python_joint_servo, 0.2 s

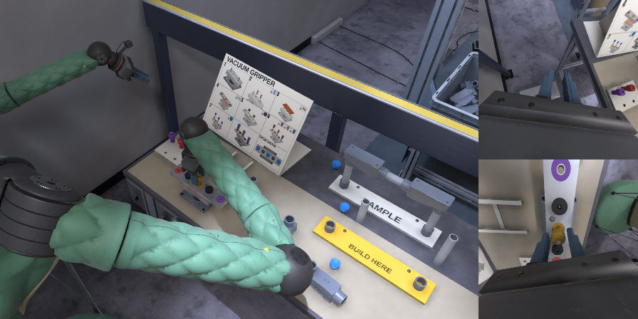R joints 44 53 -61 124 -117 96 148, 595 -224 102, 0 1 -100, -100 -8 0, 34. L joints 39 41 -40 98 -123 58 -3, 897 221 158, 55 -45 -70, -62 -78 1, 19. Torso joints 746. Camera -143 -794 1153, 60 34 -72, 49 -87 0
right.servo_j([0.770, 0.920, -1.058, 2.168, -2.043, 1.675, 2.591])
right.gripper.move(0.034)
left.servo_j([0.689, 0.717, -0.694, 1.719, -2.141, 1.020, -0.046])
left.gripper.move(0.019)
torso.move(0.746)

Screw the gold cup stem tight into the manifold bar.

right.servo_j([0.813, 0.933, -1.109, 2.168, -2.023, 1.651, 2.161])
